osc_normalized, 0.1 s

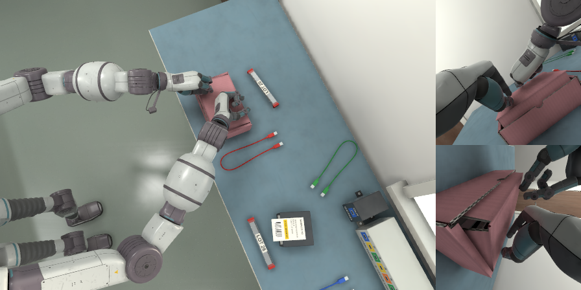R 968 131 888, 83 3 -56, -4 100 0, 16, tips 21 32 153, 23 83 154, 9 54 87. L 851 218 919, 57 -10 -81, -80 15 -58, 0, tips 21 -48 152, 24 -71 155, 9 -55 93. Base. Camera 701 -287 2123, 9 23 -97, 94 -35 1

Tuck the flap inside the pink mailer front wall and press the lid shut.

[0.015, -0.014, 0.050, 0.003, 0.068, -0.007, 0.69, 0.000, 0.000, 0.000, -0.004, 0.006, 0.000, 0.000, 0.000, 0.011, -0.008, 0.000, -0.043, 0.000, 0.000, 0.000, 1.00, 0.000, 0.000, 0.000, 0.000, 0.000, 0.000, 0.000, 0.000, 0.000, 0.000, 0.000, 0.000]
